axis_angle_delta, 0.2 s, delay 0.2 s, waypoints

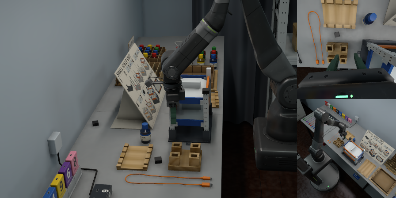R 476 -15 166, 0 -1 -100, 14 -99 1, 48. Base. Camera 283 1454 936, 17 -89 -42, -98 -17 -5

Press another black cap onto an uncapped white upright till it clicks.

position: 5.1 5.0 -8.2; rotation: 0.08 -0.02 1.00 3.5
base: 0.0 0.0 0.0
